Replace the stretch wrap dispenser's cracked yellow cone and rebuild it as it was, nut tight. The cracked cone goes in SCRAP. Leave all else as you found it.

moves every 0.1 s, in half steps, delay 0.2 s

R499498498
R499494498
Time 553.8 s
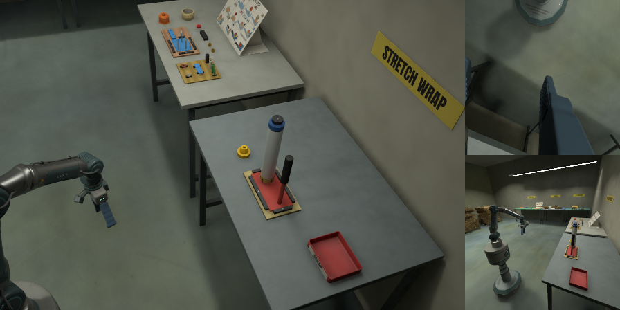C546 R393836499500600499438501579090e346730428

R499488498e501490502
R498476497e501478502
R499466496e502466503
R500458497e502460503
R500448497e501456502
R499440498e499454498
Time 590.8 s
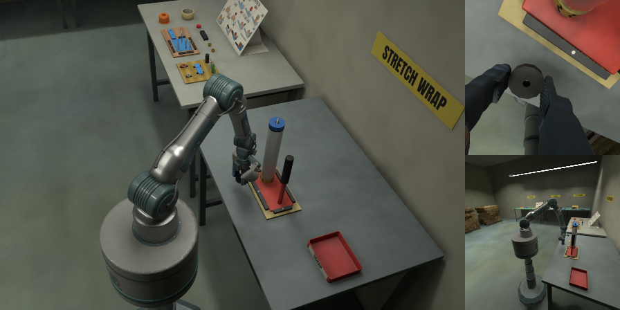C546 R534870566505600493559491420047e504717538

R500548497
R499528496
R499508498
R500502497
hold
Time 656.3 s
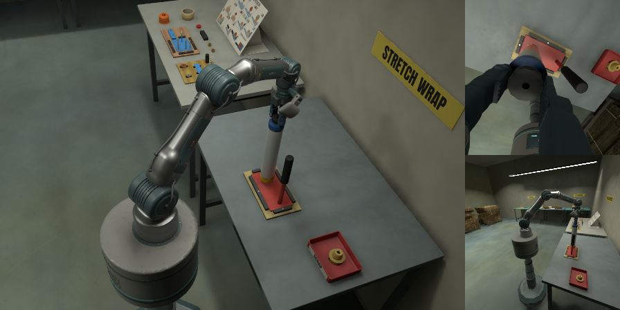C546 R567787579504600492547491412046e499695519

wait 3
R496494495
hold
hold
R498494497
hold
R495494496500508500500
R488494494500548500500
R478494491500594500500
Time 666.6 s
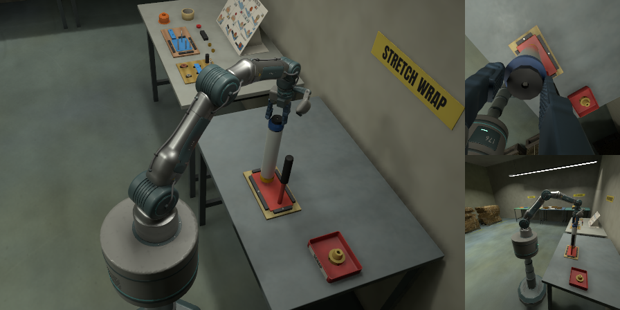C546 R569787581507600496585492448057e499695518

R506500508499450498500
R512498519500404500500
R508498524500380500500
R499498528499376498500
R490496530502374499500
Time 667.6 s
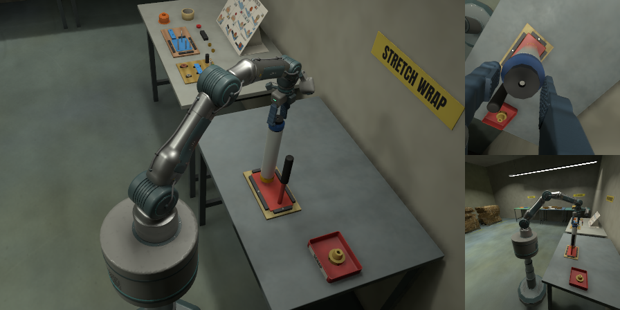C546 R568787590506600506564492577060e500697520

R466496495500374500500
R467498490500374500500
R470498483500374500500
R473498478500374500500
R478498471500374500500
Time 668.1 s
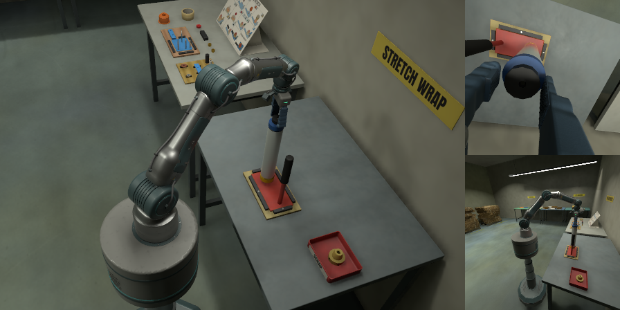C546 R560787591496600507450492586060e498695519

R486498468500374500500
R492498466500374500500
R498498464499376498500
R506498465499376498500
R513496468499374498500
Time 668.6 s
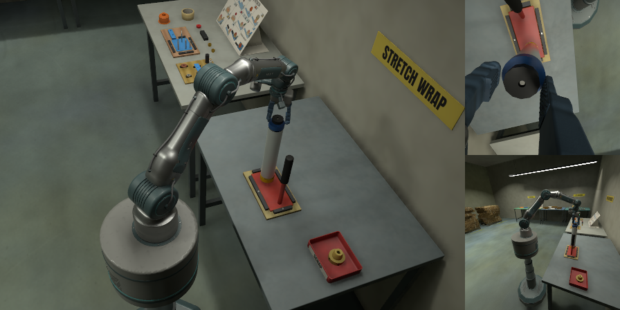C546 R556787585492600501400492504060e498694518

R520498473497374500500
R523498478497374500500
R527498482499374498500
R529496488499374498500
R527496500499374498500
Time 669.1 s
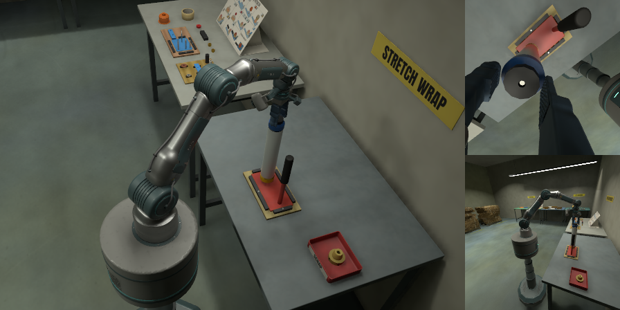C546 R560787578496600492451491413060e498694518

R526498508499382498477
R514498509502424499500
R502498506502470499500
hold
hold
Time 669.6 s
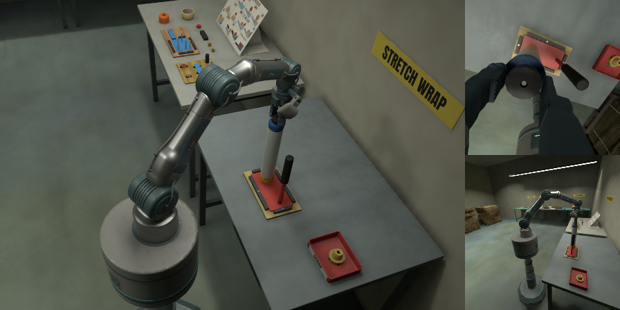C546 R567787579504600492546492411048e499695518

hold
hold
R486496495500548500500
R478496494500596500500
R472496496500622500500
R471496502500624503500
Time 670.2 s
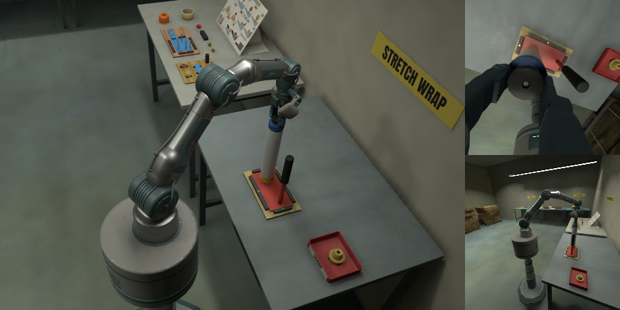C546 R566787579503600492528492404047e499695518

R473496508500622503500
R477496512501622502500
R480496517501624502500
R484496519501624502500
R490496523502622503500
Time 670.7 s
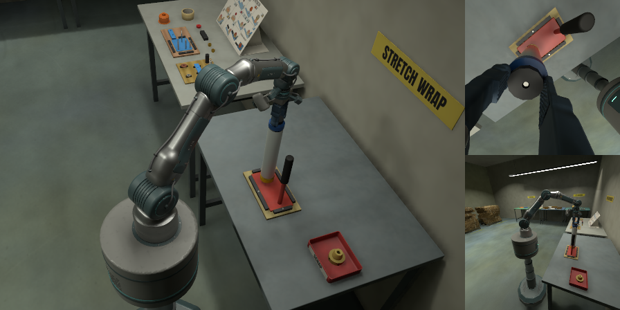C546 R560787580495600493437492423047e498695518

R492496523502622503500
R500496523502624503500
R504496522501624502500
R510496520502624503500
R515494516504622502500
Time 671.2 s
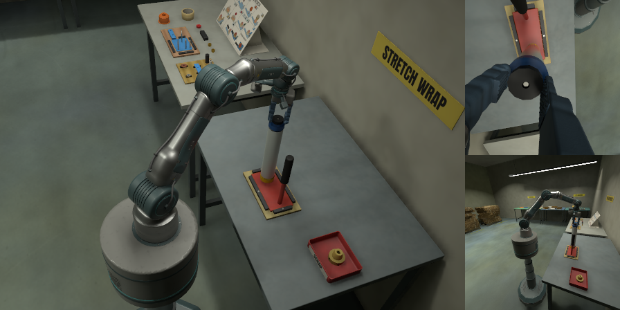C546 R558787586492600502405492531047e499695519

R518494511504622502500
R520494507504624502500
R523494500504624502500
R522494496504624502500
R523494490504624499500
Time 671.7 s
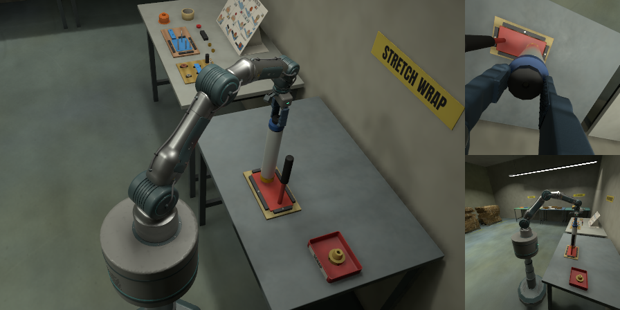C546 R563787591499600507482493598047e499696519

R522496486504624499500
R520494480503622498500
R516496478503622498500
R511494474502622499500
R507496472502624499500
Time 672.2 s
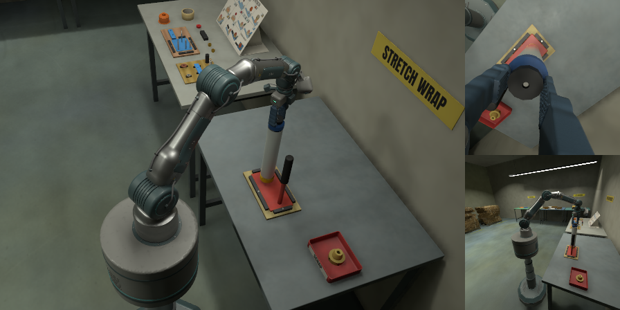C546 R568787589505600505571493570047e499696519

R501496472502624499500
R495496474499618498500
R492494479499588498500
R493496488499556498500
R497496490499528498500
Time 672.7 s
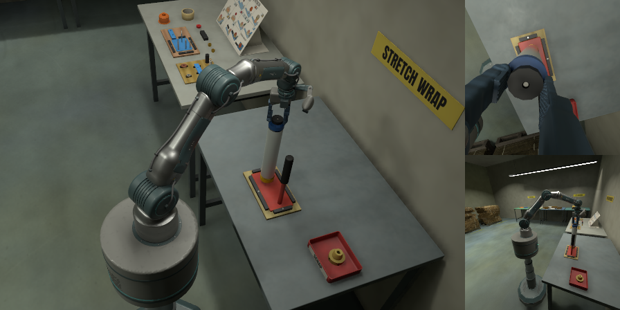C546 R569787582507600497593492464048e499695519

hold
hold
R501496494499504498510
R502496493499504498513
hold
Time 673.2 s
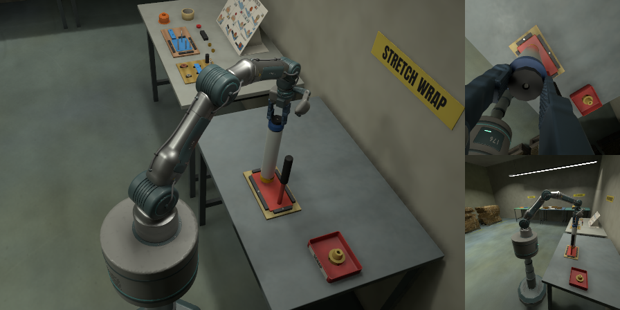C546 R569787582507600496586492449046e499695519

hold
R498498497
R499498498
R500490497
R501476494
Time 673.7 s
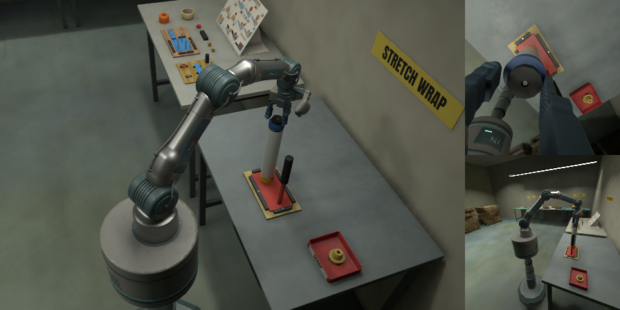C546 R569787581508600495585491448059e499695519

R497452492
R489434488500500500531
R471426472
R454430455
R446440448
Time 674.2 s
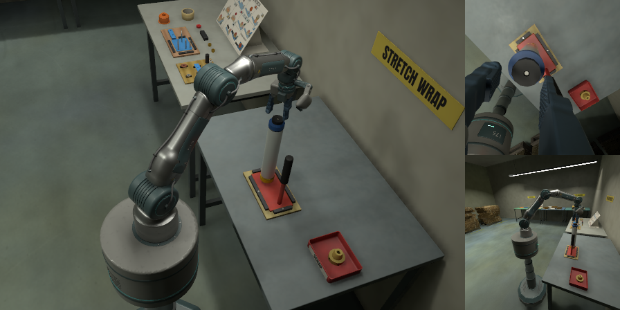C546 R569777580508600495585491448059e498693517

R450452453
R465468466
R479480478
R490490490
R495496494
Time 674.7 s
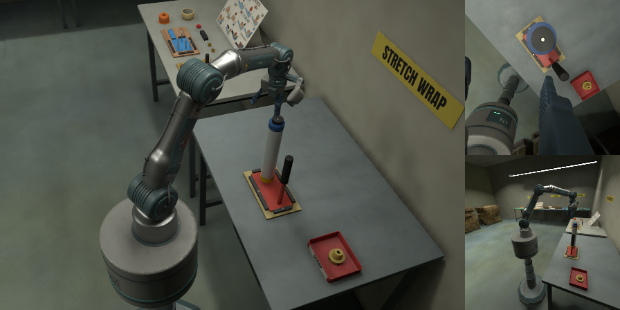C546 R557765569508600495585491448090e486682505

hold
hold
hold
hold
hold
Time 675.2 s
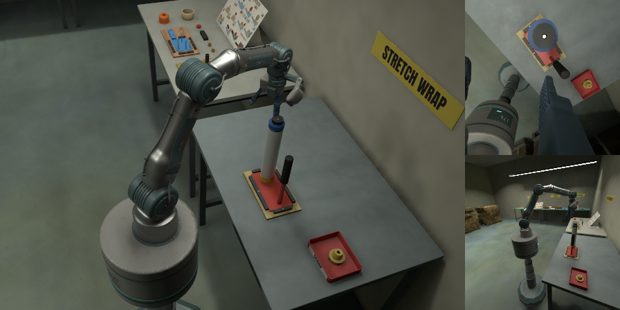C546 R557765569508600495585491448090e486682505

hold
hold
hold
hold
hold
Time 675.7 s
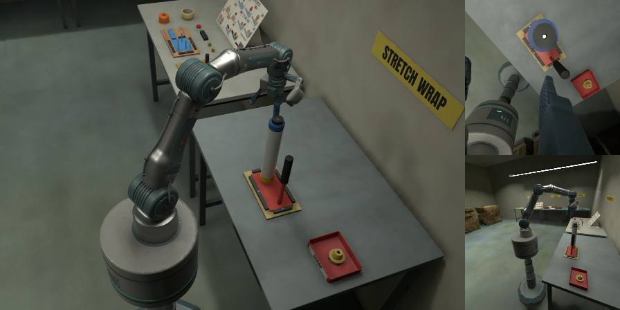C546 R557765569508600495585491448090e486682505

done
